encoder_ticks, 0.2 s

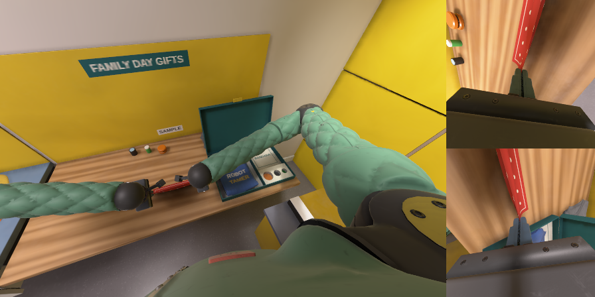R joints 70 35 -105 135 32 -91 15, 517 -32 91, 46 0 -89, 89 1 46, 2. L joints 86 53 -125 141 29 -74 15, 514 195 91, 46 0 -89, -89 -1 -46, 2. Torso joints 769. Base. Head -18 48. Camera 137 -22 726, 63 -21 -75, -31 -95 0
2842,2445,855,3585,2417,1014,2213,2,3030,2648,628,3653,2375,1205,2217,2,769,0,0,2048,1844,2593

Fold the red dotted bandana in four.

2839,2444,851,3587,2406,1010,2217,4,3024,2646,626,3654,2361,1199,2222,3,770,0,0,2048,1843,2593
